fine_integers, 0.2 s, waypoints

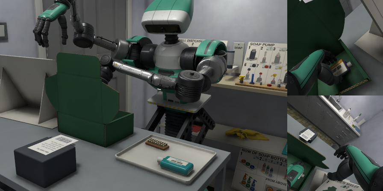R 622 -156 334, -5 -4 -100, 100 3 -5, 64, tips 15 8 125, 21 87 125, 4 87 125, -12 87 122, -27 88 110. L 550 -77 53, 0 0 -100, -100 -3 0, 54, tips 16 -12 124, 21 -81 126, 4 -81 125, -12 -80 121, -27 -93 108. Base. Camera 1254 696 408, -78 -57 -25, -59 81 2
62164,-15580,33433,-21785,-22479,943,6434,1494,750,12463,2098,8681,12543,407,8688,12537,-1241,8742,12169,-2728,8760,10966,55031,-7747,5275,-22567,21800,11,5402,1563,-1209,12433,2130,-8137,12557,369,-8086,12524,-1203,-8027,12131,-2745,-9327,10773,0,0,0

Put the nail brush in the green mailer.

62152,-15565,33434,-21785,-22481,941,6462,1508,718,12463,2095,8688,12518,404,8668,12535,-1245,8744,12169,-2772,8990,10882,54734,-7363,9829,-22559,21817,24,6007,1569,-900,12432,2128,-8443,12553,372,-8393,12523,-1200,-8405,12127,-2745,-9427,10773,0,-2,1
